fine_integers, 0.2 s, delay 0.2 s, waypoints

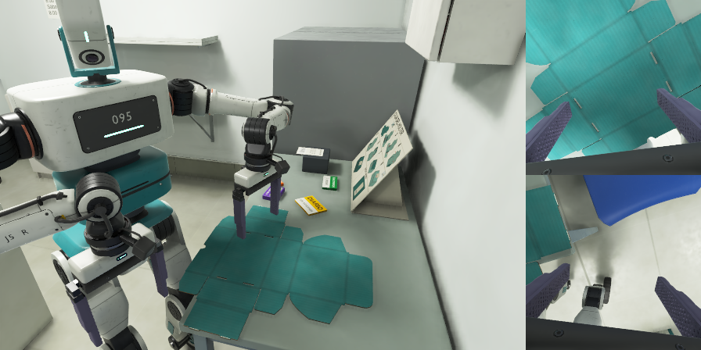R 406 -187 132, 0 0 -100, 1 -100 0, 128. L 406 191 131, 0 0 -100, 0 -100 0, 128. Base. Camera 867 -349 650, -56 68 -47, 77 64 0
40639,-18711,13169,31411,90,14,12800,40584,19083,13147,31415,9,15,12800,0,0,0

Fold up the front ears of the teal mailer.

40638,-18730,13173,31451,-41,-24,12800,40568,19068,13143,31345,2,38,12800,-4596,-584,2300
